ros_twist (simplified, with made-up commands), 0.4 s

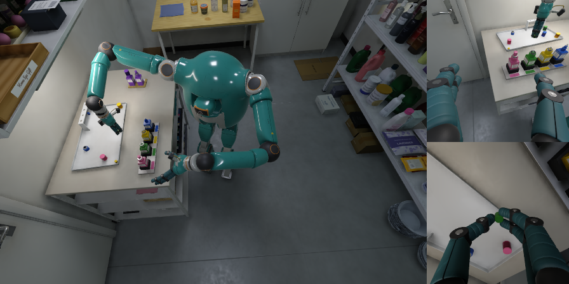R 361 -486 945, -1 -1 -100, 35 94 -1, 5, tips 0 -13 146, 12 9 147, -12 10 147. L 528 -72 1063, 15 -87 -47, -99 -13 -7, 126, tips 0 75 146, 12 -74 147, -12 -74 147. Base. Camera 793 305 1874, -48 -21 -85, -32 95 -5

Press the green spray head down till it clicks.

right_twist: {linear: {x: 0.021, y: 0.153, z: 0.045}, angular: {x: 0.07, y: 0.04, z: 1.75}}
right_gripper: {position: 0.000}
right_thumb: {thumb_x: 0.000, thumb_y: 0.000, thumb_z: 0.000}
right_index: {index_x: 0.000, index_y: 0.000, index_z: 0.000}
right_middle: {middle_x: 0.000, middle_y: 0.000, middle_z: 0.000}
left_twist: {linear: {x: -0.012, y: -0.042, z: -0.006}, angular: {x: 0.00, y: 0.00, z: -0.04}}
left_gripper: {position: 0.126}
left_thumb: {thumb_x: 0.000, thumb_y: 0.000, thumb_z: 0.000}
left_index: {index_x: 0.000, index_y: 0.000, index_z: 0.000}
left_middle: {middle_x: 0.000, middle_y: 0.000, middle_z: 0.000}
cmd_vel: {linear: {x: 0.000, y: 0.000}, angular: {z: 0.000}}
